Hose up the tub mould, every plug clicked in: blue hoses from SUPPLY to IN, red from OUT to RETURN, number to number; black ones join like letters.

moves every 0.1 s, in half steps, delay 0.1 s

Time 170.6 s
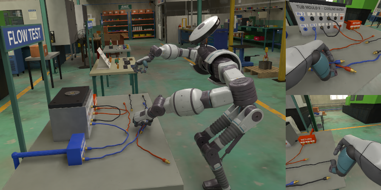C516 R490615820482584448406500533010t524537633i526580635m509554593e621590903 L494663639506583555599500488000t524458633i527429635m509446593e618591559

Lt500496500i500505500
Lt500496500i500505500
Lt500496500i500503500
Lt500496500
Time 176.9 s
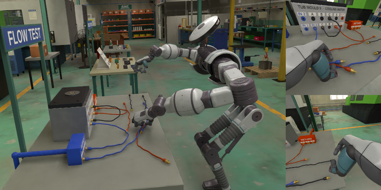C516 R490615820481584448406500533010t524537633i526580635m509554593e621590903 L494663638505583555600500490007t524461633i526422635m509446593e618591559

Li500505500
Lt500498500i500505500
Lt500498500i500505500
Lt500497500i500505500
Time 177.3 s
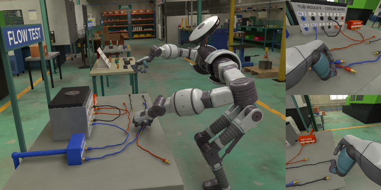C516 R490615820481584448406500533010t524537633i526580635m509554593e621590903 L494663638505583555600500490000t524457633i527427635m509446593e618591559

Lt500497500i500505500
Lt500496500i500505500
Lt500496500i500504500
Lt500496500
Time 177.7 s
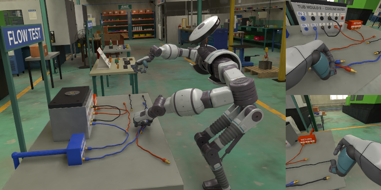C516 R490615820482584448406500533010t524537633i526580635m509554593e621590903 L494663638505583555600500490000t524453633i528434636m509446593e618591559

Lt500496500i500501500
Lt501499499i501503499
Lt501498498i501504498m500501496
Li501503498
L500496500t500498499i500502499m500500496
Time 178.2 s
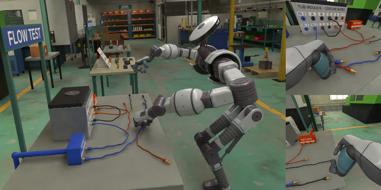C516 R490615820482584448406500533010t524537633i526580635m509554593e621590903 L494663638505583555600500490000t524452633i528435635m509446591e618591559

L500486500m500500497
L500470500m500499497
L502454499
L502440499
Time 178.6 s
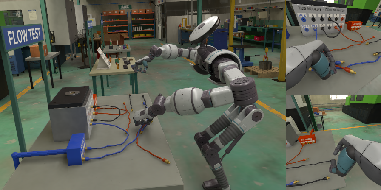C516 R490615820482584448406500533010t524537633i526580635m509554593e621590903 L494659638505583555600500490000t524452633i528435635m509446586e620590559

L500428500
L498424501
L500430500
L503446501t500499499i500501499
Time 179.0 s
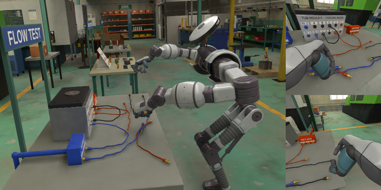C516 R490615820481584448406500533010t524537633i526580635m509554593e621590903 L494645638505583555600500490000t524452633i528435635m509445586e622588558

L501460502
L500476500
hold
hold
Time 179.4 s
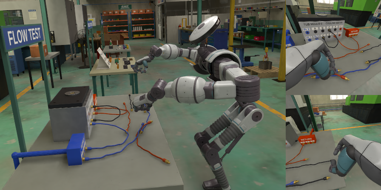C516 R490615820481584448406500533010t524537633i526580635m509554593e621590903 L494638638505583555600500490000t524452633i528435635m509445586e623587558

hold
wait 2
L500504500t500500499i500500499
L502508499t500504500i499494500m500500502
L504512499t500510500i498487500m500502505
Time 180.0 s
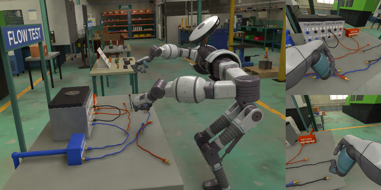C516 R490615820481584448406500533010t524537633i526580635m509554593e621590903 L494638638505583555600500490000t524452633i528435635m509445586e622587558

L504516499t500511501i498486501m500500506
L506522498m500501504
L508526497t500503500m500499503
L508528497i500500499
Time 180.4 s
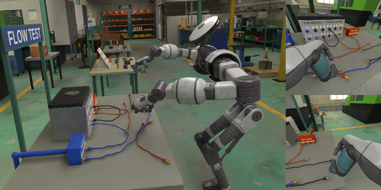C516 R490615820481584448406500533010t524537633i526580635m509554593e621590903 L495642638505583555600500490010t524463633i526420636m509446592e624588558

L508526497
L508526497i500501500
L508526497
L506528498
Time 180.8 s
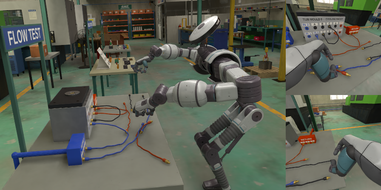C516 R490615820482584448406500533010t524537633i526580635m509554593e621590903 L497647637505583555600500490010t524463633i526421635m509446593e625588558

L505528496
L505524496
L506520498
L504514499
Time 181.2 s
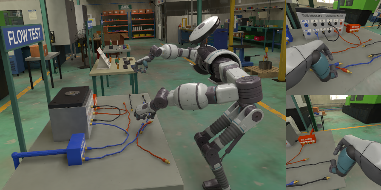C516 R490615820482584448406500533010t524537633i526580635m509554593e621590903 L498652637505583555600500490010t524463633i526421636m509446593e625589558

L504508499
hold
hold
L500500500
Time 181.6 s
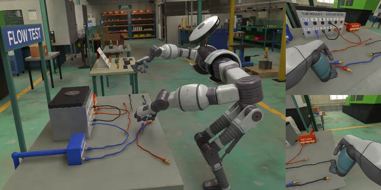C516 R490615820482584448406500533010t524537633i526580635m509554593e621590903 L499654637505583555600500490010t524463633i526421636m509446593e625589558

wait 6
L496508501
L492518503
L487530506
L482536508
L482536508e469504502
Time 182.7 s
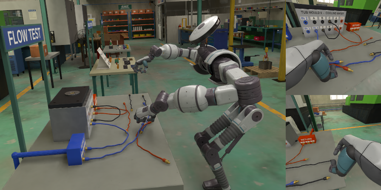C516 R490615820481584448406499533010t524537633i526580635m509554593e621590903 L497658637505583555600500490010t524463633i526421636m509446593e622590558

L485530505
L489518504
L495514504
hold
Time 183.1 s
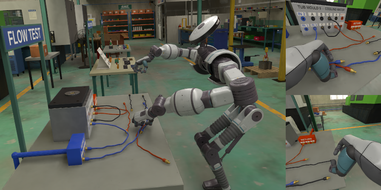C516 R490615820482584448406500533010t524537633i526580635m509554593e621590903 L494663639506583555600500490010t524463633i526421636m509446593e618591559

hold
hold
L500502500t500499501i500502500
Lt501496501i501505500
Li501505500
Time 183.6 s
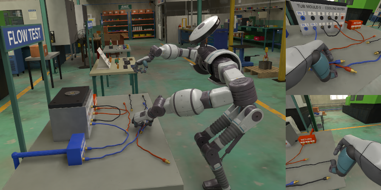C516 R490615820481584448406500533010t524537633i526580635m509554593e621590903 L494664639505583555600500490009t524463633i526422636m509446593e618591559

Lt500496500i501505500
Lt500497500i501505500
Lt499497500i500505500
Lt500496500i500505500
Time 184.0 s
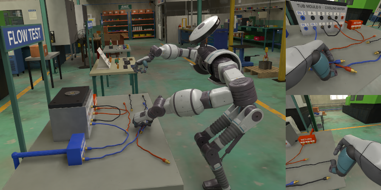C516 R490615820482584448406500533010t524537633i526580635m509554593e621590903 L494664639505583555600500490002t524459634i527428636m509446593e618591559

Lt500496500i500505500
Lt500496499i501505499
Lt500495499i501505499
Li501505499
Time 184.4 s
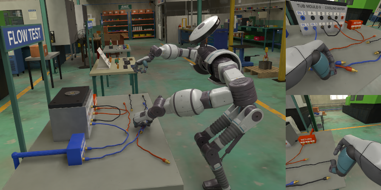C516 R490615820482584448406500533010t524537633i526580635m509554593e621590903 L494664639505583555600500490000t524454634i528434636m509446593e618591559

Lt500495499i500502499
Lt500496498i500504498m500500499
Lt501490494i502510494m500500496
Lt502484491i503516490
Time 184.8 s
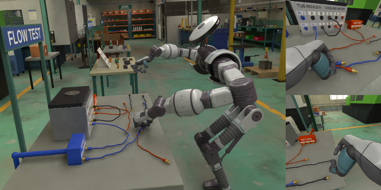C516 R490615820481584448406500533010t524537633i526580635m509554593e621590903 L494664639505583555600500490000t524453634i527434636m509445593e618591559

L499496498t503483490i504517489m500500496
L500488500t502483490m500500496
L500472500m500500496
L500454500m500500496
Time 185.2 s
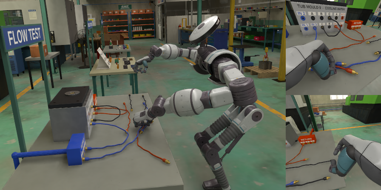C516 R490615820482584448406500533010t524537633i526580635m509554593e621590903 L494662639505583555600500490000t524453634i528434636m509445587e618591559

L502438499m500500496
L500424500m500500496
L500422500m500500496
L500430500499502498500m500500496
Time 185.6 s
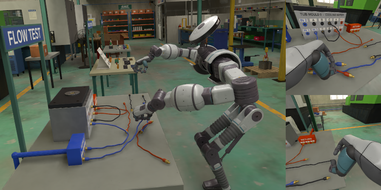C516 R490615820481584448406500533010t524537633i526580635m509554593e621590903 L494650639505583555600500490000t524453634i528434636m509445582e621589558

L500446500m500499497
L500462500
L500478500500500500500
L501490502
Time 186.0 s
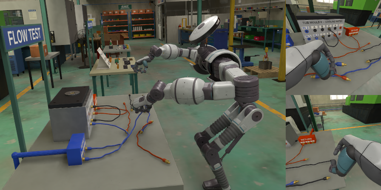C516 R490615820482584448406500533010t524537633i526580635m509554593e621590903 L494640639506583555599499490000t524453634i528434636m509444579e621587558

hold
L500500500
hold
hold
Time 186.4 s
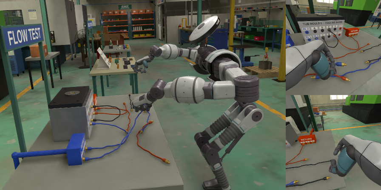C516 R490615820482584448406500533010t524537633i526580635m509554593e621590903 L494639639506583555599500490000t524453634i528434636m509444579e621587558

hold
L497498499500496500500
L492496496502490499500
L485492492501482497500
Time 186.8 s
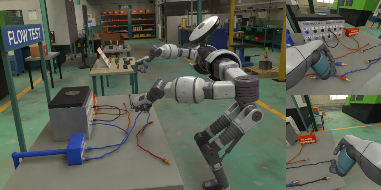C516 R490615820482584448406500533010t524537633i526580635m509554593e621590903 L494639638505583555600499492000t524453634i528434636m509444579e622587558

L479492488501474496500
L473490484501466496500
L471488482503460495500
L470486480503458495500
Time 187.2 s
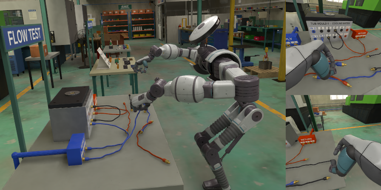C516 R490615820482584448406500533010t524537633i526580635m509554593e621590903 L489637636497582557599496511000t524453634i528434636m509444579e621587558

L469486483503458495500
L469486483503458497500
L469488483505458496500e479492501
L469490483505458496500
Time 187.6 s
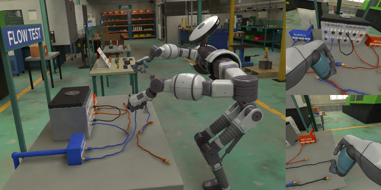C516 R490615820482584448406500533010t524537633i526580635m509554593e621590903 L482634632483581556592493538000t524453634i528434636m509444579e619587559

L466492482503458497500
L469496483503458497500
L467498484505458496500
L467500484505458496500
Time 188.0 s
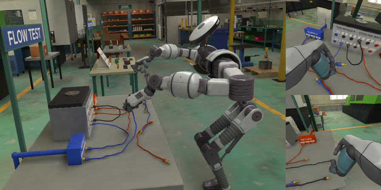C516 R490615820481584448406499533010t524537633i526580635m509554593e621590903 L476632629471580553579489560000t524453634i528434636m509444579e615586559

L466502482506458498500
L467502484506458498500e456496506
L467502484506458498500
L465502484504460499500
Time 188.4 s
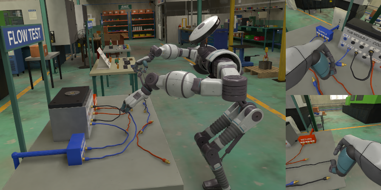C516 R490615820482584449406500533010t524537633i526580635m509554593e621591903 L468633625456577546556484581000t524453634i528434636m509444579e604586561

L465504484504460499500
L468510485506458498500
L468510485506458500500
L468514485504458501500
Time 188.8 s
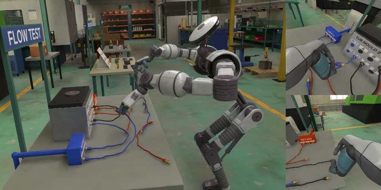C516 R490615820481584449406499533010t524537633i526580635m509554593e621591903 L461633621445576535531479593000t524453634i528434636m509444579e593587564

L468518487504458501500
L470520487504458501500
L468518487505458503500e441502524
L468518487505458503500
